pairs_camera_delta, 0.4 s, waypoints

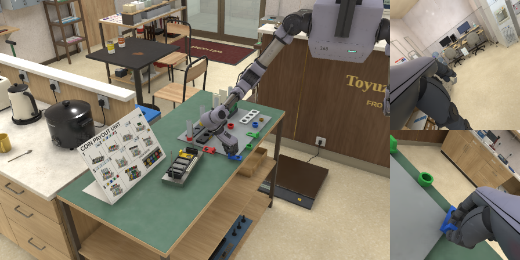R 183 118 1824, 3 85 53, 95 15 -28, 8, tips 15 34 124, 21 57 126, 5 57 126, -11 40 66, -27 38 59. L 786 35 1308, -14 96 26, 36 -19 91, 96, tips 15 12 123, 26 -105 124, 5 -106 125, -16 -106 122, -40 -102 103. Base. Camera 1116, -3 -84 -53

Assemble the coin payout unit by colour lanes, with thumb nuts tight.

R: position x=+0 y=+0 z=+0 rotation rx=+0.5 ry=-0.4 rz=-0.3 grip=-8 thumb thumb_x=+3 thumb_y=+25 thumb_z=-11 index index_x=-1 index_y=-14 index_z=-6 middle middle_x=+0 middle_y=-12 middle_z=-6 ring ring_x=+0 ring_y=+0 ring_z=-3 little little_x=+0 little_y=+0 little_z=-3 | L: position x=+0 y=+0 z=+0 | base forward=+0 left=+0 turn_left=+0.0
